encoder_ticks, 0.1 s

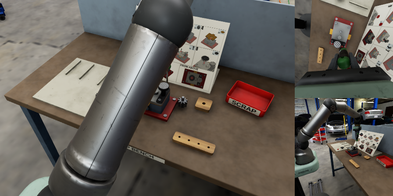R joints 22 41 42 77 -27 72 89, 636 31 247, 0 0 -100, 93 37 0, 33. Torso joints 588. Camera -47 -217 741, 64 31 -70, 43 -90 -1
2299,2511,2522,2923,1741,2870,3063,33,588

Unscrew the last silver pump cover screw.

2335,2533,2587,2927,1693,2882,2759,0,587
